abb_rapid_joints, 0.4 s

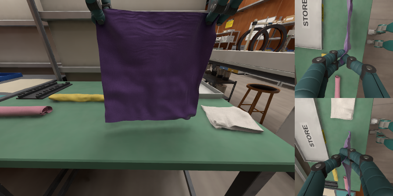R joints 96 61 -55 106 100 -96 -111, 449 -133 268, 16 14 -98, -99 3 -16, 0, tips 0 -4 145, 12 -1 146, -12 3 148. L joints 106 58 -68 104 -75 89 -108, 446 89 269, 14 -14 -98, -99 -2 -14, 0, tips 0 4 146, 12 -5 148, -12 -2 147. Torso joints 483. Base. Head 0 26. Camera 200 0 211, 90 0 -43, 0 -100 0
T_ROB_R: MoveAbsJ [96.0,61.2,-55.5,105.9,100.1,-95.6,-110.6], vmax, fine, tool0;
T_ROB_R: g_MoveTo 0.0;
T_ROB_R: Set_thumb [0.0,-3.9,145.5];
T_ROB_R: Set_index [11.5,-1.1,146.0];
T_ROB_R: Set_middle [-11.5,3.4,147.7];
T_ROB_L: MoveAbsJ [106.3,57.8,-67.8,103.6,-75.2,88.6,-108.4], vmax, fine, tool0;
T_ROB_L: g_MoveTo 0.0;
T_ROB_L: Set_thumb [0.0,4.0,146.0];
T_ROB_L: Set_index [11.5,-4.6,147.6];
T_ROB_L: Set_middle [-11.5,-2.2,147.3];
Set_torso [483.4];
Set_base [0.0,0.0,0.0];
Set_head [-0.1,25.7];

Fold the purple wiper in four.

T_ROB_R: MoveAbsJ [93.9,59.8,-58.8,103.4,94.5,-90.9,-113.8], vmax, fine, tool0;
T_ROB_R: Set_thumb [0.0,6.2,140.9];
T_ROB_R: Set_index [11.5,-7.1,142.9];
T_ROB_R: Set_middle [-11.5,-7.8,143.2];
T_ROB_L: MoveAbsJ [103.3,55.8,-70.0,101.1,-81.2,85.2,-110.3], vmax, fine, tool0;
T_ROB_L: Set_thumb [0.0,-7.9,140.3];
T_ROB_L: Set_index [11.5,5.7,142.9];
T_ROB_L: Set_middle [-11.5,7.4,142.4];
Set_base [0.2,-0.1,0.0];
